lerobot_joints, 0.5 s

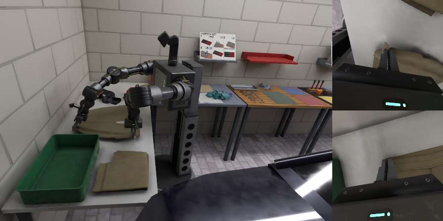R joints 89 -10 -119 42 -59 -8 -18, 736 -51 847, 48 -13 -87, -26 -97 0, 5. L joints 104 32 -122 134 -54 -6 81, 372 182 871, -4 -17 -98, 97 -25 0, 5. Torso joints 705. Base. Camera 620 1242 1626, -36 -81 -46, -93 37 7
{"right_j1.pos": 88.9, "right_j2.pos": -9.9, "right_j3.pos": -119.1, "right_j4.pos": 42.3, "right_j5.pos": -59.3, "right_j6.pos": -8.4, "right_j7.pos": -17.8, "right_grip.pos": 5, "left_j1.pos": 104.1, "left_j2.pos": 32.2, "left_j3.pos": -121.6, "left_j4.pos": 133.9, "left_j5.pos": -54.4, "left_j6.pos": -6.0, "left_j7.pos": 81.0, "left_grip.pos": 4, "t1.pos": 705.0, "forward.pos": 0.0, "left.pos": 0.0, "turn_left.pos": 0.0}

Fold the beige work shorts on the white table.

{"right_j1.pos": 93.0, "right_j2.pos": -3.9, "right_j3.pos": -116.5, "right_j4.pos": 53.3, "right_j5.pos": -62.0, "right_j6.pos": -10.9, "right_j7.pos": -14.9, "right_grip.pos": 5, "left_j1.pos": 112.0, "left_j2.pos": 22.8, "left_j3.pos": -114.9, "left_j4.pos": 136.8, "left_j5.pos": -57.0, "left_j6.pos": 2.1, "left_j7.pos": 95.6, "left_grip.pos": 4, "t1.pos": 704.2, "forward.pos": 0.2, "left.pos": 0.0, "turn_left.pos": 0.0}
